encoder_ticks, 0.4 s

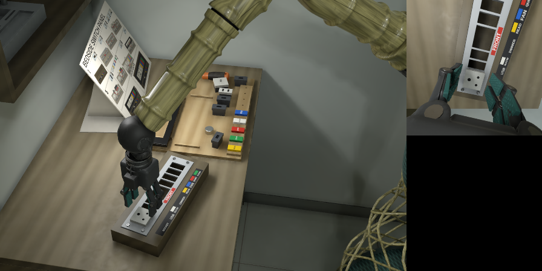R joints 127 8 9 82 -17 -46 -30, 872 -229 877, 1 -1 -100, -66 75 -1, 60. Torso joints 584. Base. Camera 1052 650 1868, -28 -70 -65, -93 36 0
3494,2137,2149,2985,1855,1523,1702,60,584,0,0,2048

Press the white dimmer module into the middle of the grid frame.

3556,2162,2066,3099,1908,1589,1840,60,584,0,0,2048
